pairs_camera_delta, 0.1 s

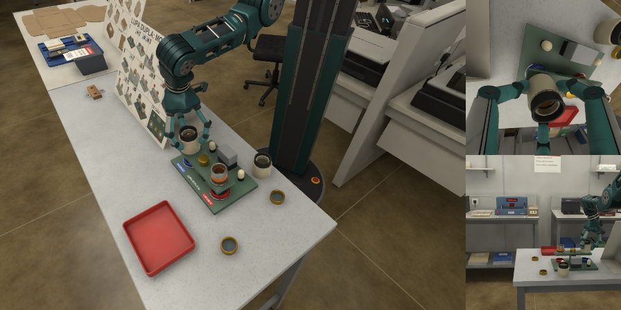R -120 -43 707, 10 84 54, 40 46 -79, 50, tips 0 -34 152, 29 17 152, -29 17 152. Base. Camera 588, 1 -69 -73

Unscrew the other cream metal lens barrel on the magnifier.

position x=+0 y=-1 z=+1 rotation rx=+0.5 ry=-12.0 rz=-12.0 grip=-14 thumb thumb_x=+0 thumb_y=+2 thumb_z=-1 index index_x=-3 index_y=-1 index_z=-1 middle middle_x=+3 middle_y=-1 middle_z=-1 | base forward=+0 left=+0 turn_left=+0.0
